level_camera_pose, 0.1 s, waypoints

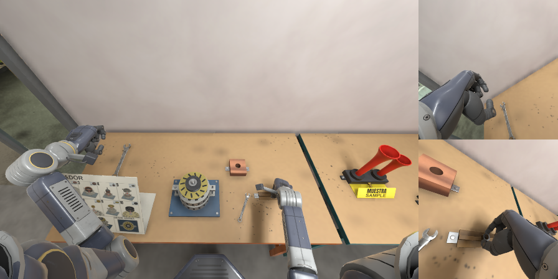R 308 781 318, 0 100 0, 40 0 91, 6, tips 15 32 125, 16 62 125, 7 44 66, -10 40 58, -21 40 54. L -389 479 384, 0 91 41, 0 41 -91, 9, tips 17 -30 106, 18 -64 108, 7 -44 74, -10 -40 66, -21 -39 60. Base. Head 0 50. Camera 810, 0 77 64, 100 0 0
R577695330500600500540500591006t500500500i500500500m500500500r500500500l500500500 L403620346500591541500541409009t500500500i500500500m500500500r500500500l500500500 B500500500 E500500

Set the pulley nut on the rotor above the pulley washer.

R577693329499600500540500591000t501513496i502489497m500500498r500500499l500500499 Lr499500500l500499500
